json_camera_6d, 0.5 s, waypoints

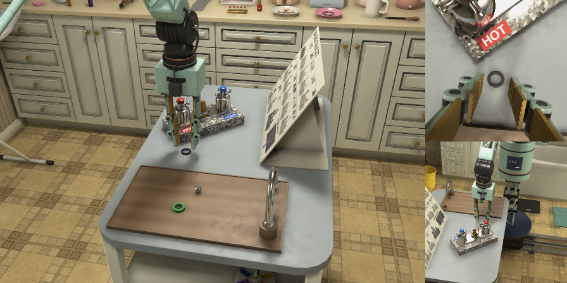R -80 -9 1287, 2 83 56, 97 12 -21, 43. Base. Camera 765, -3 -83 -56
{"arm": {"position": [-0.080, -0.009, 1.287], "rotation": [0.242, -0.545, 0.803, 0.970, 0.115, -0.214], "gripper": 0.043}, "base": [0.000, 0.000, 0.000]}

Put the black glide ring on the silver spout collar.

{"arm": {"position": [-0.080, 0.012, 1.303], "rotation": [0.242, -0.554, 0.796, 0.970, 0.114, -0.215], "gripper": 0.043}, "base": [0.000, 0.000, 0.000]}
